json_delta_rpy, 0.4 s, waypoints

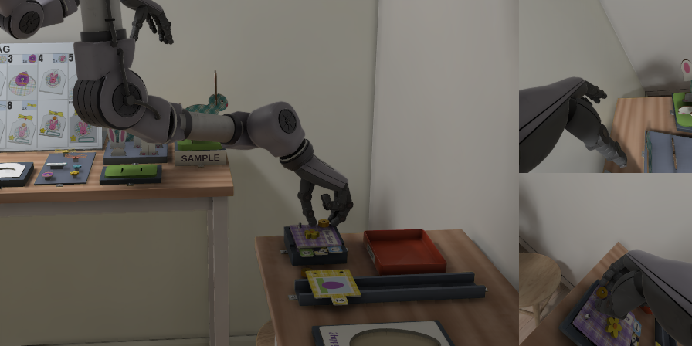R 420 -356 50, -1 1 -100, 89 -46 -1, 25, tips 15 27 124, 22 67 126, 5 67 125, -11 40 66, -27 37 59. L 593 425 282, 0 0 -100, -100 0 0, 96, tips 15 12 123, 26 -105 124, 5 -106 125, -16 -106 122, -40 -102 103. Base. Camera -656 -1325 609, 65 69 -31, 73 -68 0

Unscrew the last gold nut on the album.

{"right": {"position": {"x": 2.7, "y": 0.0, "z": 0.2}, "rotation": {"roll": -0.3, "pitch": -0.5, "yaw": -51.6}, "grip": 0.20, "thumb": {"thumb_x": 0.0, "thumb_y": 3.0, "thumb_z": 1.0}, "index": {"index_x": -0.5, "index_y": -5.0, "index_z": 0.0}, "middle": {"middle_x": 0.0, "middle_y": -4.5, "middle_z": 0.0}, "ring": {"ring_x": -0.1, "ring_y": -0.1, "ring_z": 0.0}, "little": {"little_x": -0.4, "little_y": 0.4, "little_z": -0.4}}, "left": {"position": {"x": 0.2, "y": -0.2, "z": 0.0}}, "base": {"forward": 0.0, "left": -0.1, "turn_left": 0.0}}
